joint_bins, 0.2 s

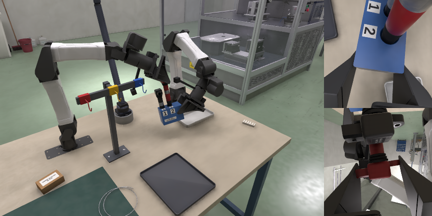R joints 73 -5 98 23 89 -17, 202 123 1114, 25 86 -45, -96 14 -26, 66. L joints 1 -11 127 66 51 66, 252 159 979, -3 -63 -78, -92 33 -23, 60. Camera 920 -380 1493, -71 49 -51, 57 82 -1

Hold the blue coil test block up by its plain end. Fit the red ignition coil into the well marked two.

126 128 141 117 127 128 192 128 127 128 128 128 128 169
